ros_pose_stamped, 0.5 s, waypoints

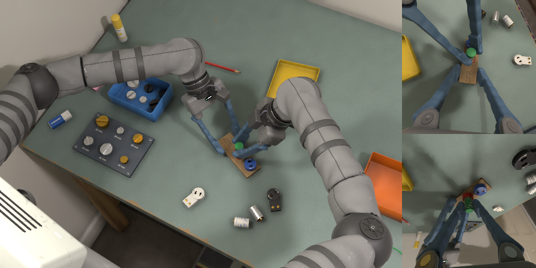R 525 -24 47, -28 44 -85, -84 -54 0, 19. L 536 18 20, -22 -53 -82, -92 38 0, 42. Camera 45 -366 1238, 34 33 -88, 52 -84 -11
right_pose: {position: {x: 0.5252, y: -0.0241, z: 0.0469}, orientation: {x: -0.843, y: 0.464, z: 0.240, w: 0.130}}
right_gripper: {position: 0.0189}
left_pose: {position: {x: 0.5362, y: 0.0181, z: 0.0202}, orientation: {x: 0.530, y: -0.792, z: 0.168, w: 0.253}}
left_gripper: {position: 0.0423}

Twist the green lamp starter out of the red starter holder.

right_pose: {position: {x: 0.5257, y: -0.0239, z: 0.0582}, orientation: {x: -0.875, y: 0.399, z: 0.250, w: 0.112}}
right_gripper: {position: 0.0000}
left_pose: {position: {x: 0.5366, y: 0.0189, z: 0.0174}, orientation: {x: 0.530, y: -0.792, z: 0.168, w: 0.251}}
left_gripper: {position: 0.0280}
